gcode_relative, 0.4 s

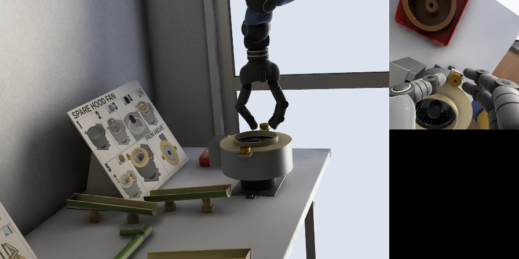R 749 -387 951, -1 -1 -100, -82 -57 1, 32, tips 0 -28 176, 15 27 178, -15 27 178. Base. Camera 38 1237 1412, 48 -84 -26, -87 -48 -9

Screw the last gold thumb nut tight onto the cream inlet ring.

G91 G1 X-1.8 Y0.9 Z0.4 A0.2 B0.1 C41.2 S31.9
